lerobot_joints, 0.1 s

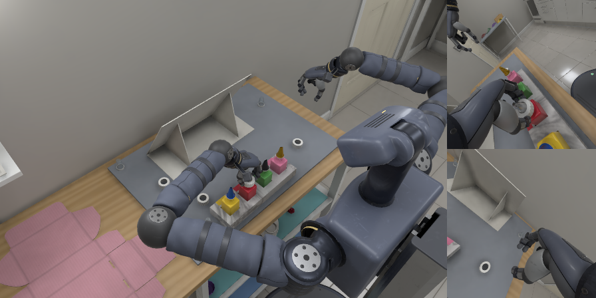R joints 128 80 -111 117 83 -70 34, 490 -350 1113, 1 0 -100, 100 10 1, 40, tips 14 19 124, 24 74 125, 6 74 125, -10 40 66, -21 39 59. L joints 98 37 -102 112 111 -47 -30, 425 20 990, 0 0 -100, 9 100 0, 33, tips 15 -23 124, 24 -71 125, 5 -70 125, -10 -43 56, -22 -42 51. Torso joints 698. Base. Camera -85 600 1985, 50 -45 -74, -67 -74 1
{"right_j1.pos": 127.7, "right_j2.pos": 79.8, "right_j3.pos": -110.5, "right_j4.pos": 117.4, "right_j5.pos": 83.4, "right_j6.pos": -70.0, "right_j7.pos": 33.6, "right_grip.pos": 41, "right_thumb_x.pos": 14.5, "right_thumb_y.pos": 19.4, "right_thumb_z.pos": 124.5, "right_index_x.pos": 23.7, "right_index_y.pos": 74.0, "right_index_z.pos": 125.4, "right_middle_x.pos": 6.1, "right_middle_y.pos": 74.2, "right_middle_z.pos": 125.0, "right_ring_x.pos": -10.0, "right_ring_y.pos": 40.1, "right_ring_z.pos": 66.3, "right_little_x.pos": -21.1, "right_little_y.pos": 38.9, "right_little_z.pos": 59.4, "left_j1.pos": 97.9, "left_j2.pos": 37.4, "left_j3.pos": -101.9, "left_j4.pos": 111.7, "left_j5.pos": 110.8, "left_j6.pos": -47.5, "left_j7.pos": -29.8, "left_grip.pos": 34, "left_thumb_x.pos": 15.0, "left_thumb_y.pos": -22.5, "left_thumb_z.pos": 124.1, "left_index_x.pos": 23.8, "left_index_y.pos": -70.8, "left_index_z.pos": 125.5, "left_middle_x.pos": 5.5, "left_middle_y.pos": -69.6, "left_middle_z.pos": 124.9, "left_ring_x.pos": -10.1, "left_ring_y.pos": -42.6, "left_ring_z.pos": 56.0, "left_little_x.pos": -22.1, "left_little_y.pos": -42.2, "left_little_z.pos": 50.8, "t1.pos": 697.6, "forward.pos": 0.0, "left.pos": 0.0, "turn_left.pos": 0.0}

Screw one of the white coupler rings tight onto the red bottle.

{"right_j1.pos": 127.6, "right_j2.pos": 80.0, "right_j3.pos": -110.6, "right_j4.pos": 117.5, "right_j5.pos": 83.4, "right_j6.pos": -69.9, "right_j7.pos": 33.5, "right_grip.pos": 41, "right_thumb_x.pos": 14.6, "right_thumb_y.pos": 19.4, "right_thumb_z.pos": 124.5, "right_index_x.pos": 23.7, "right_index_y.pos": 74.1, "right_index_z.pos": 125.4, "right_middle_x.pos": 6.1, "right_middle_y.pos": 74.3, "right_middle_z.pos": 124.9, "right_ring_x.pos": -10.0, "right_ring_y.pos": 40.1, "right_ring_z.pos": 66.3, "right_little_x.pos": -20.7, "right_little_y.pos": 38.9, "right_little_z.pos": 59.6, "left_j1.pos": 89.5, "left_j2.pos": 32.5, "left_j3.pos": -91.9, "left_j4.pos": 101.6, "left_j5.pos": 119.7, "left_j6.pos": -65.2, "left_j7.pos": -57.0, "left_grip.pos": 19, "left_thumb_x.pos": 17.2, "left_thumb_y.pos": -49.7, "left_thumb_z.pos": 115.9, "left_index_x.pos": 22.1, "left_index_y.pos": -55.4, "left_index_z.pos": 121.5, "left_middle_x.pos": 5.4, "left_middle_y.pos": -57.5, "left_middle_z.pos": 120.6, "left_ring_x.pos": -10.3, "left_ring_y.pos": -42.9, "left_ring_z.pos": 55.8, "left_little_x.pos": -21.6, "left_little_y.pos": -42.2, "left_little_z.pos": 50.9, "t1.pos": 698.4, "forward.pos": 0.0, "left.pos": 0.0, "turn_left.pos": 0.0}
